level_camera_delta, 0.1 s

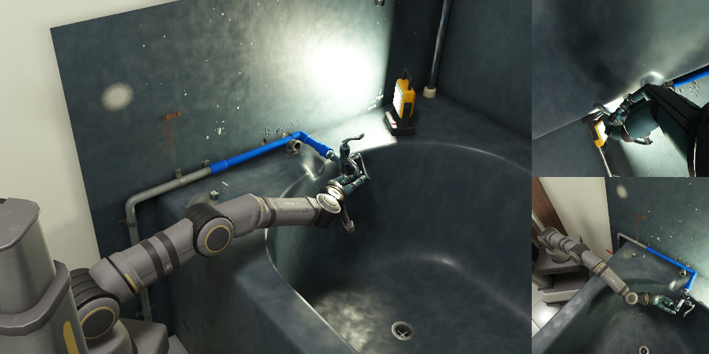R 238 876 1217, 81 -9 58, -50 42 76, 16, tips 13 18 104, 13 57 106, 5 37 53. Camera 1442, 0 58 81, 100 0 0

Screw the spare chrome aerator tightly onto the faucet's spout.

R508495506504516492502t500499500i499504500m500498505
